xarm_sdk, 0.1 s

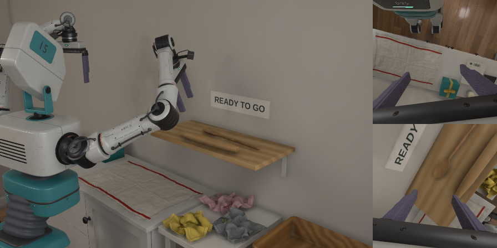R 465 -396 477, 41 -10 -91, -90 -19 -38, 88. L 362 128 539, 0 -1 -100, -17 99 -1, 128. Base. Camera -827 -1206 839, 81 51 -29, 53 -85 -1
right.set_servo_cartesian([464.5, -396.3, 477.1, -157.2, -9.8, -82.1])
right.set_gripper_position(584)
left.set_servo_cartesian([362.3, 128.4, 538.8, -179.4, -0.2, -170.4])
left.set_gripper_position(850)
base.move(0.0, 0.0, 0.0)

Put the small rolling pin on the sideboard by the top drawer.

right.set_servo_cartesian([460.1, -402.5, 474.2, -158.5, -10.7, -83.9])
right.set_gripper_position(399)
left.set_servo_cartesian([371.0, 136.4, 531.8, -178.3, -0.5, -162.5])
base.move(-0.1, 0.0, 0.0)
